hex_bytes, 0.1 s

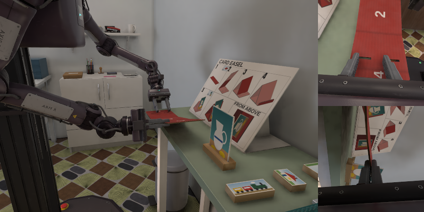R 29 262 629, 100 -8 3, -9 -94 33, 2. L 24 309 914, 23 57 -79, -96 0 -27, 50. Base. Camera 328, 0 30 95, 100 -1 0

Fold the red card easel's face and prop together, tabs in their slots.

80C9038047AB7F96B5FFD8008018078008008008A7800800800
